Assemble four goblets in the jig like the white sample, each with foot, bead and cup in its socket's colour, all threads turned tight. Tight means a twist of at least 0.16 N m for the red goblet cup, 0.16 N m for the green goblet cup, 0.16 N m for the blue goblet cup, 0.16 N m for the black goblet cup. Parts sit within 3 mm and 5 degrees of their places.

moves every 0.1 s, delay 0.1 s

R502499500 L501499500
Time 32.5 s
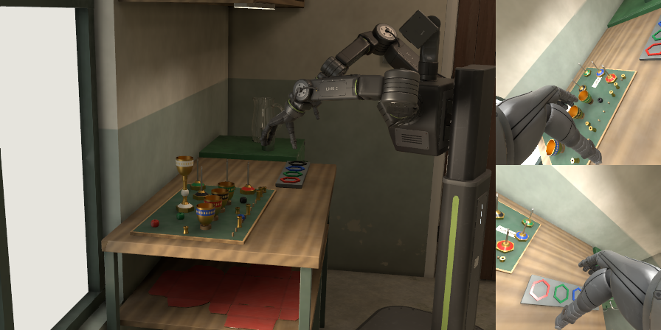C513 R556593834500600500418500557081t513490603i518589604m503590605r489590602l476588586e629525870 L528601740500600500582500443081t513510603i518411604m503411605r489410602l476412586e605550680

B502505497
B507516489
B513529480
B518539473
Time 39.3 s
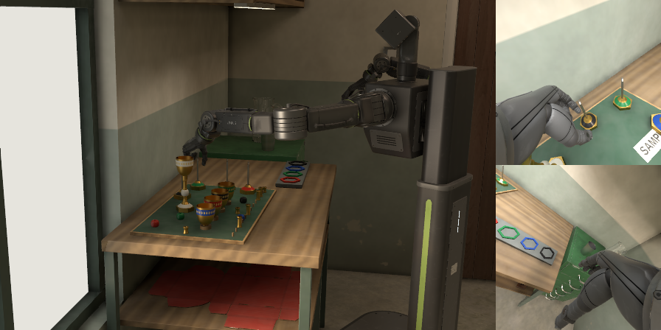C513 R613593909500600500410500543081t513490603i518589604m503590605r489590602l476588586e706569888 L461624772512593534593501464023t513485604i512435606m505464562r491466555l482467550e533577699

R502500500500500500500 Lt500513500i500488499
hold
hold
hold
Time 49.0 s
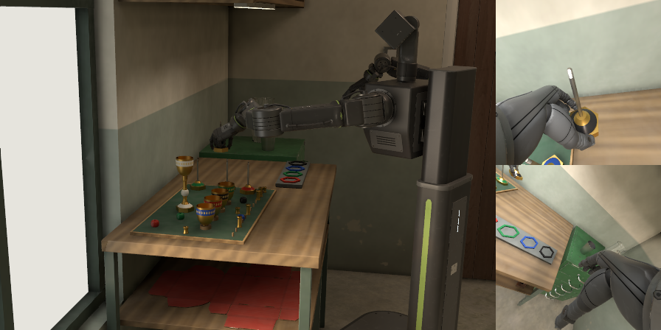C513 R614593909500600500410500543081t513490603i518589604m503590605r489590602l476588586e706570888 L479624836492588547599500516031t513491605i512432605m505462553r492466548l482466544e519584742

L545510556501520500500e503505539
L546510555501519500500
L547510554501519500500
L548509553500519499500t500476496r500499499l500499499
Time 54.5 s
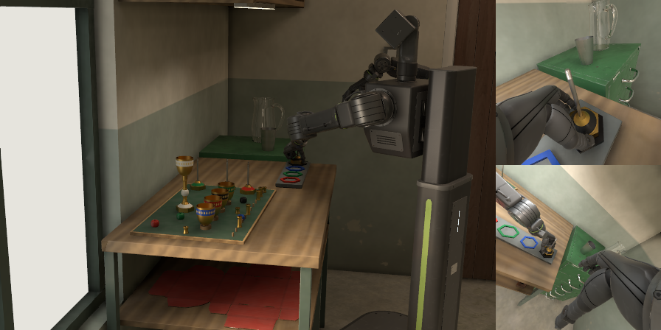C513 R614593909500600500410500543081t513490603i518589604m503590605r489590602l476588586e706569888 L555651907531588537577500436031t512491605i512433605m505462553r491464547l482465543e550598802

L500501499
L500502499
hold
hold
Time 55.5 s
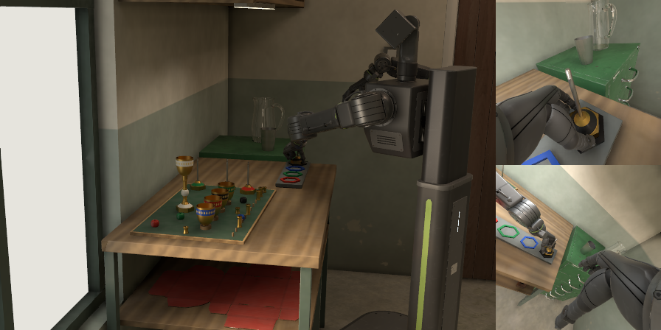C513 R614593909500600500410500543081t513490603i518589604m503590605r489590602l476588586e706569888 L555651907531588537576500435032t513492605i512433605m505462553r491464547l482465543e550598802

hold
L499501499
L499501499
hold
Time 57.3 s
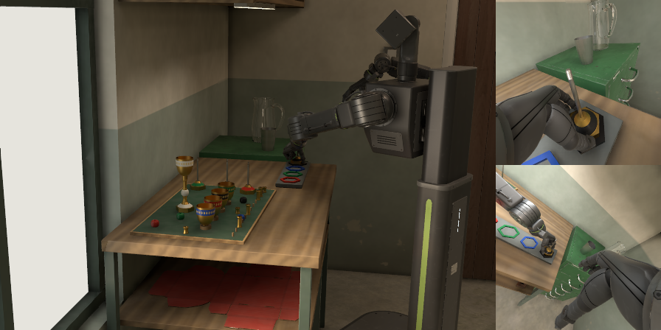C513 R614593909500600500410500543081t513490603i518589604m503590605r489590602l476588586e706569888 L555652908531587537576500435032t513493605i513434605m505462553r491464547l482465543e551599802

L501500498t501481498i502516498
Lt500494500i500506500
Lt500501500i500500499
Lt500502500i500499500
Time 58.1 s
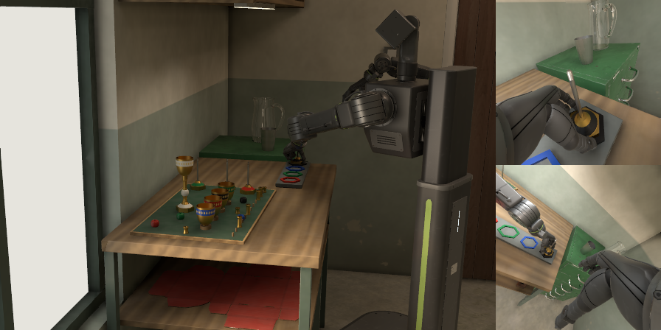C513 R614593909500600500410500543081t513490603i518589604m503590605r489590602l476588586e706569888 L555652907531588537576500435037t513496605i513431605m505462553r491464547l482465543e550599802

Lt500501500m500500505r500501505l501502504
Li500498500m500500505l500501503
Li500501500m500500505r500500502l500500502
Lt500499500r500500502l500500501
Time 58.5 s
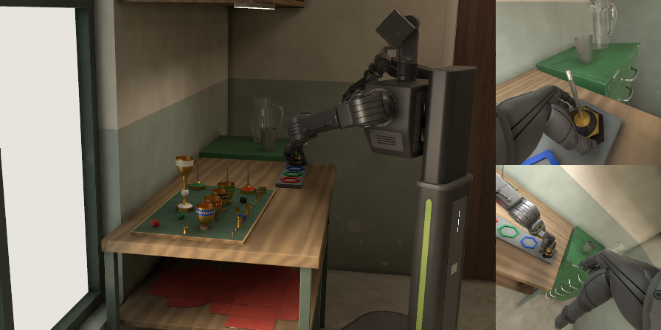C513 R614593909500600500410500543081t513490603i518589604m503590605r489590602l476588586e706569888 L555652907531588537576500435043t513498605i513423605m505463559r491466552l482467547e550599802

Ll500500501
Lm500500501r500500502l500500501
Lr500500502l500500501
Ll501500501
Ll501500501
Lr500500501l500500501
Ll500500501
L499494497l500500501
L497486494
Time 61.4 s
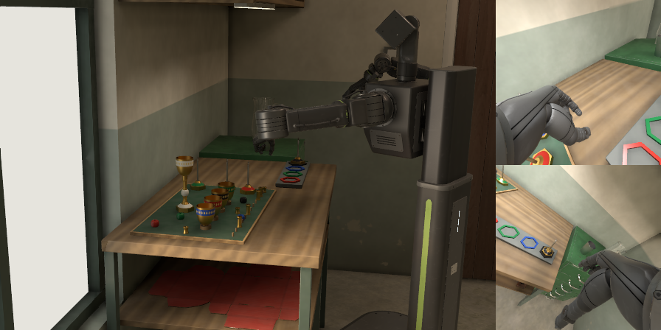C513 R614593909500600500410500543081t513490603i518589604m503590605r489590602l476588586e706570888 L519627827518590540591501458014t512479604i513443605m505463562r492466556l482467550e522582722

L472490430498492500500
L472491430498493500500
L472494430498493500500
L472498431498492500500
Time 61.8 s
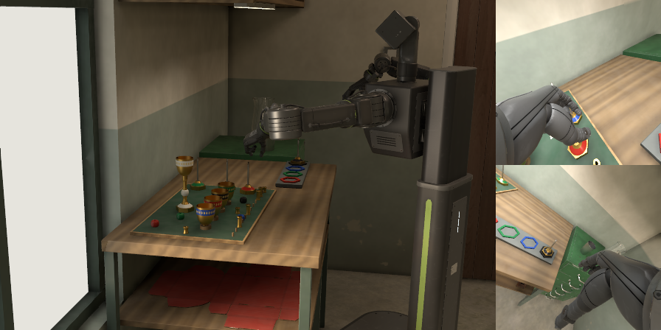C513 R614593909500600500410500543081t513490603i518589604m503590605r489590602l476588586e706570888 L509623803514591540594500467014t512479604i513442605m505463562r492466556l482467550e531578702

L473502431498492500500
L473504431498492501500
L472505431498492501500
L472506431498492501500
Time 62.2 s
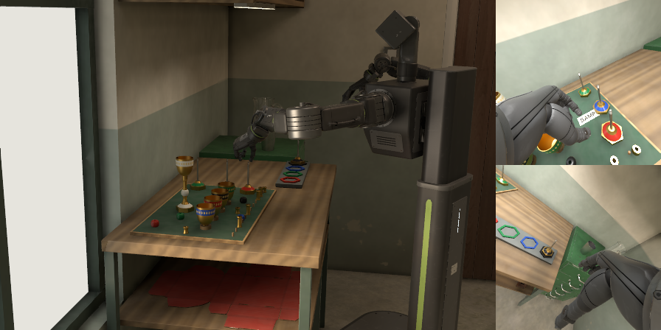C513 R614593909500600500410500543081t513490603i518589604m503590605r489590602l476588586e706570888 L500623782510591539597500475014t512479604i513442605m505463562r492466556l482467550e543574687

L472506432498492500500
L473506432498492500500e530494480
L473506432498493500500e527495484
L473506431498492501500
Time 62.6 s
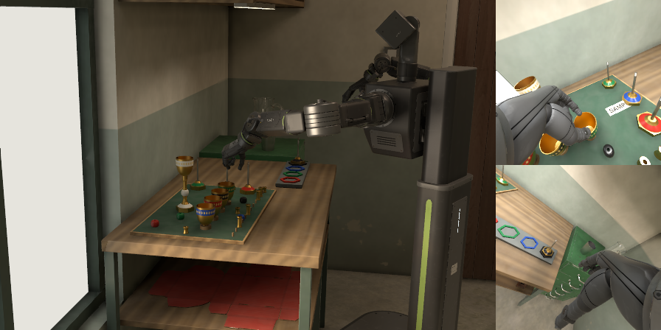C513 R614593909500600500410500543081t513490603i518589604m503590605r489590602l476588586e706569888 L491625760507592538599500483014t512479604i513442605m505463562r492466556l482467550e554571679

L473507431498492501500
L473506431498492501500
L472506432498492500500
L472505432498492500500
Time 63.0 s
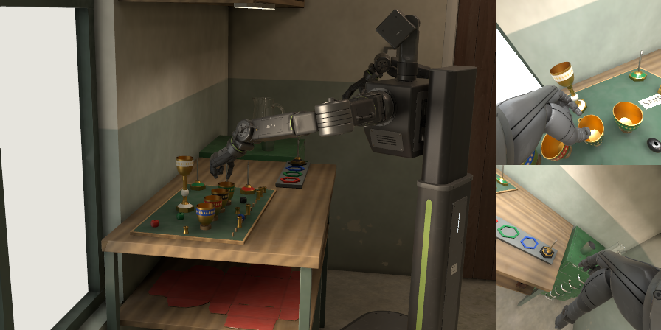C513 R614593909500600500410500543081t513490603i518589604m503590605r489590602l476588586e706569888 L481628739503593537600500492014t512479604i513442605m505463562r492466556l482467550e561569675

L472506431498492500500e504503498
L473506431498492501500e501508499
L473506431498492501500e497509501
L473506432498493501500
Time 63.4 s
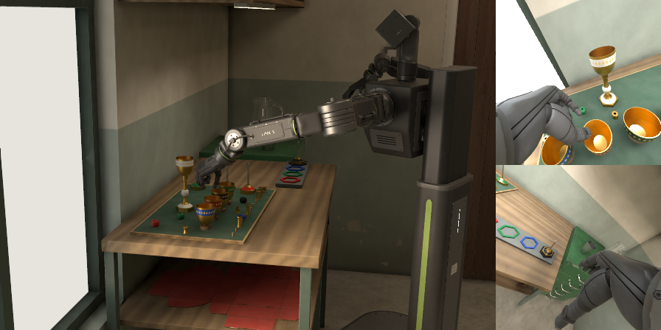C513 R614593909500600500410500543081t513490603i518589604m503590605r489590602l476588586e706569888 L472630717501593536600499500014t512479604i513442605m505463562r492466556l482467550e562570674

L475510437499494501500
L478517445499496500500
L482527455499497500500
L486535466
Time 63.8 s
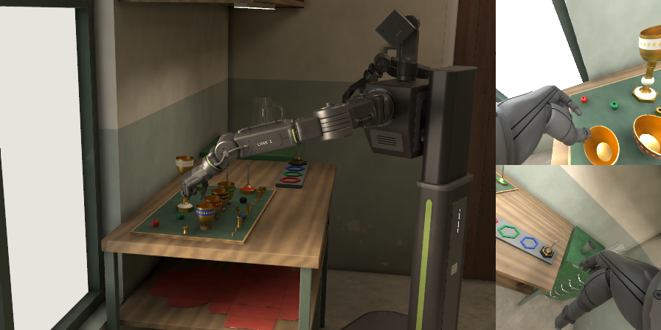C513 R614593909500600500410500543081t513490603i518589604m503590605r489590602l476588586e706569888 L464633697498594535600499507014t512479604i513442605m505463562r492466556l482467550e559573676

L490536476
L494532484
L496522490
L498512494
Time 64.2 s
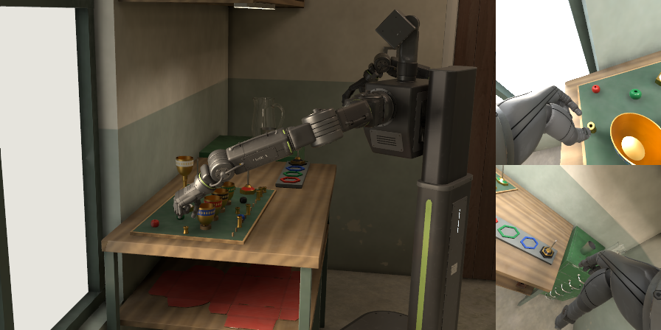C513 R613593909500600500410500543081t513490603i518589604m503590605r489590602l476588586e706569888 L459644687498594535600499508014t512479604i513442605m505463562r492466556l482467550e553577680

L500505497
hold
hold
hold
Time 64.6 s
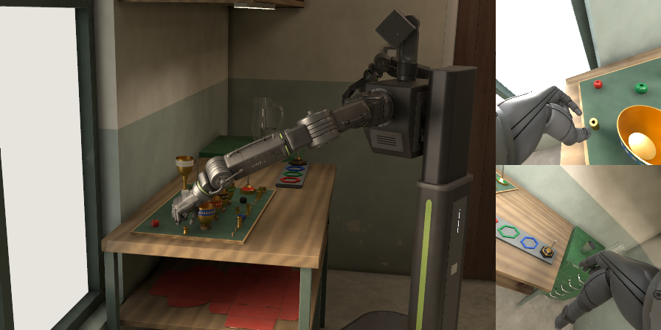C513 R613593909500600500410500543081t513490603i518589604m503590605r489590602l476588586e706569888 L459647686498594534600500508014t512479604i513442605m505463562r492466556l482467550e551578681

hold
hold
L501499501
L502499501
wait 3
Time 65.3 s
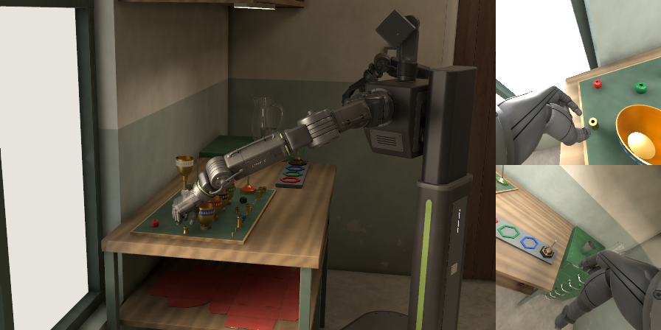C513 R613593909500600500410500543081t513490603i518589604m503590605r489590602l476588586e706569888 L459647686498594534600500508014t512479604i513442605m505463562r492466556l482467550e551578681

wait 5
L501504506
L501510511
L501515513
L500515510t500498500i500502500
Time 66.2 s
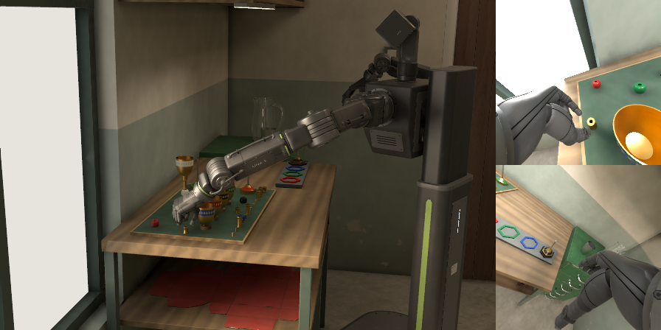C513 R614593909500600500410500543081t513490603i518589604m503590605r489590602l476588586e706569888 L459648687498594534600500508014t512479604i513442605m505463562r492466556l482467550e551578681

L500512506t501496499i501503499
L500508503t500498500i500501500
L501504500t500498500i500502500
Lt500494499i500506499m500500498r500500498l501500498
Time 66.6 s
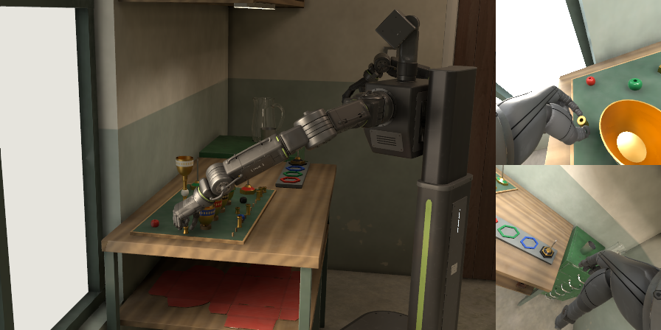C513 R613593909500600500410500543081t513490603i518589604m503590605r489590602l476588586e706569888 L459653690498594534600500508010t513477604i513444605m505463562r492466556l482467550e549579683

Lt500500501i499500500m500500501r500500499l501500500
L501500500t500498500i500502500m500500501
Lt501494499i501505499m500500499r500500499l500500499
Lt501489497i502511497m500500497r500500497l500500498
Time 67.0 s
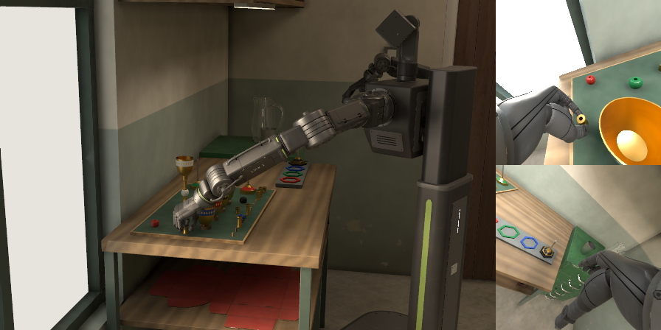C513 R614593909500600500410500543081t513490603i518589604m503590605r489590602l476588586e706569888 L459654690498594534600500508008t512475604i513446605m505463562r492466555l482467550e549579683

Lt501490497
Li501509497m500500497r500500498l501500498
Lt501493498i501507498r500500498l501500498
Lt500497499i500504499m500500497r500500498
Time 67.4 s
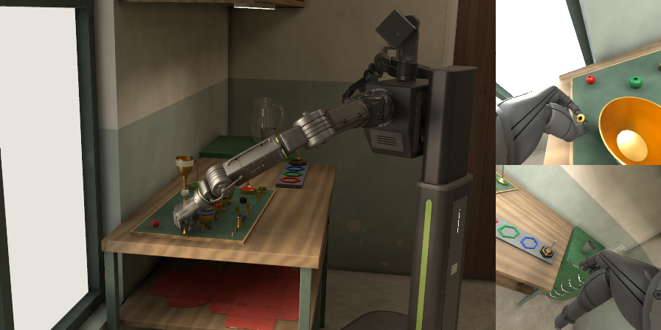C513 R614593909500600500410500543081t513490603i518589604m503590605r489590602l476588586e706569888 L459654690498594534600500508003t513472604i513449604m505463559r492466552l483467547e548579683

Lt500498500i500503500r500499498l500500498
Lm500500498l500499499
Lt500496499
Lt500495499i501505499l500499500
L501494500
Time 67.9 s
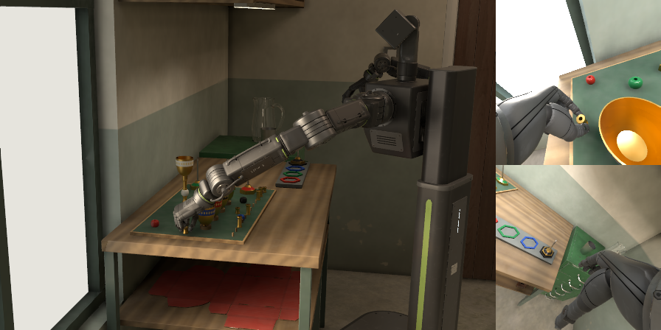C513 R614593909500600500410500543081t513490603i518589604m503590605r489590602l476588586e706569888 L459654690498594534600500508004t513473604i513449605m505463556r492466550l482466545e548579683

L501485501
L503472503
L505457507
L508448515t500494498i500505498m500500501
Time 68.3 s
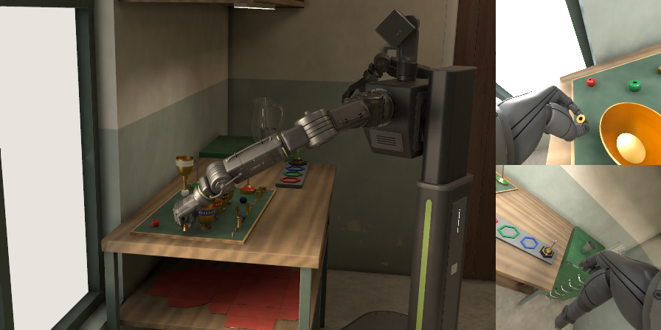C513 R613593909500600500410500543081t513490603i518589604m503590605r489590602l476588586e706569888 L459651690498594534600500508004t513473604i513449605m505463556r492465550l482466545e550578682

L511445523500501501500t500493498i500507498m500499500r500499500
L516453535500503501500t501492498i501508498m500499499r500499499l500500499
L522465548500506501500t501491497i502509497m500499498e520489489
L526477559500508500500t501490497i502510496m500500498r500499498l500499498
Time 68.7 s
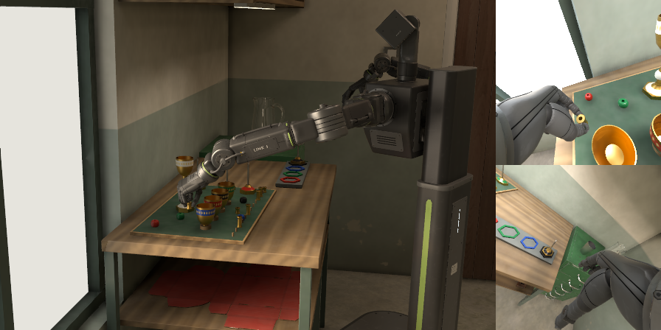C513 R614593909500600500410500543081t513490603i518589604m503590605r489590602l476588586e706569888 L462635697497594534600500507004t513472604i513449605m505462555r492465549l482466545e557573677

L529485566501509500500t501489497i502511496
L530490569501510499500m500500499
L531492570501510499500
L532492570501510499500t501489496
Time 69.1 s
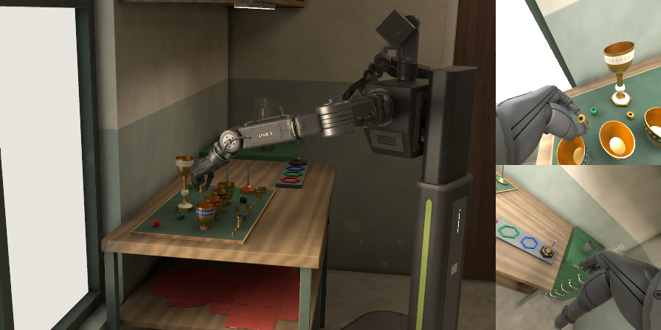C513 R614593909500600500410500543081t513490603i518589604m503590605r489590602l476588586e706569888 L470629716500594533600501499003t513472604i514450605m505462553r492464548l482465543e562570675

L532493570501510500500
L532492570501510500500e488504506
L531493570501511500500e484508508
L531492569501511499500
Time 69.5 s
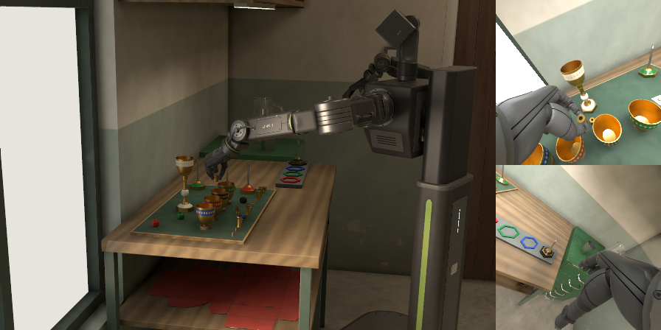C513 R614593909500600500410500543081t513490603i518589604m503590605r489590602l476588586e706569888 L480626738503594533599501489003t513471604i514450605m505462553r492464547l482465543e560569676

L531492569501511499500
L531492569501510500500
L531492569500510500500
L531492568500510500500
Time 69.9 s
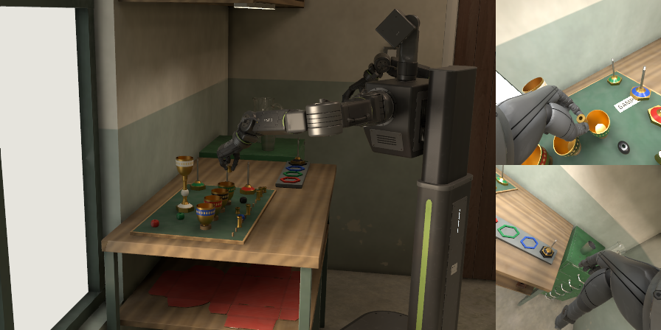C513 R614593909500600500410500543081t513490603i518589604m503590605r489590602l476588586e706569888 L489624760508594533597500477003t513471604i514450605m505462553r492464547l482465543e553571680

L530491568500510500500
L530492568501510500500
L530492569501510500500
L531493569501510500500
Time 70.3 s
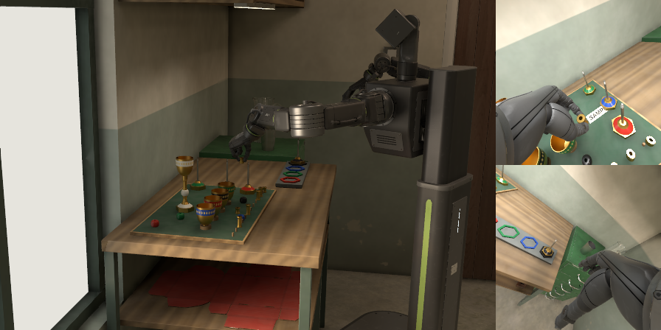C513 R614593909500600500410500543081t513490603i518589604m503590605r489590602l476588586e706569888 L499622781511594532594500467003t513471604i514450605m505462553r492464547l482465543e542574688

L531495569501510500500
L531497569500510500500
L531499568500510500500e466509562
L530499569500509500500
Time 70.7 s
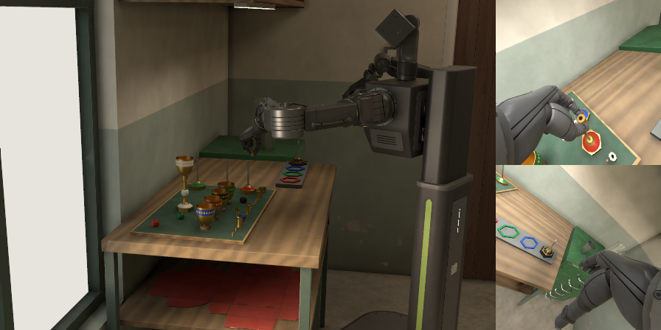C513 R614593909500600500410500543081t513490603i518589604m503590605r489590602l476588586e706569888 L509620804515594530590500457003t513471604i514450605m505462553r492464547l482465543e530577704

L531499568501509500500
L531499569501510500500
L531500568501510500500
L531500568501510500500
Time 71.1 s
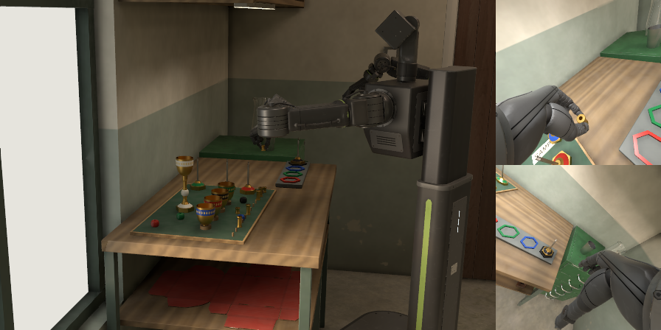C513 R614593909500600500410500543081t513490603i518589604m503590605r489590602l476588586e706569888 L518620826518594529585500448003t513471604i514450605m505462553r492464547l482465543e521580725

L531501568501510500500e495503570
L531500568501510500500
L530500568501510501500
L530500568501509501500
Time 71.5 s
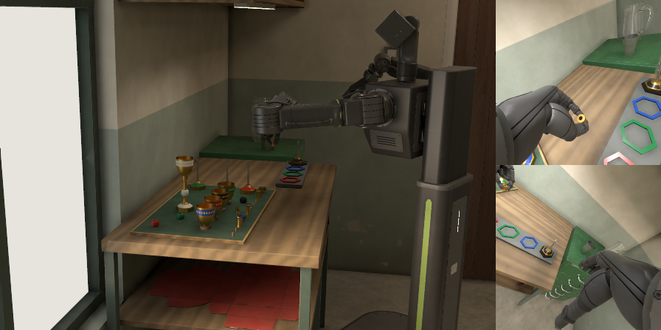C513 R614593909500600500410500543081t513490603i518589604m503590605r489590602l476588586e706569888 L528621847521594526579499439003t513471604i514450605m505462553r492464547l482465543e518582747

L530500569501509500500
L530500569501509500500e521500569
L530500568501510500500
L529500567501510501500
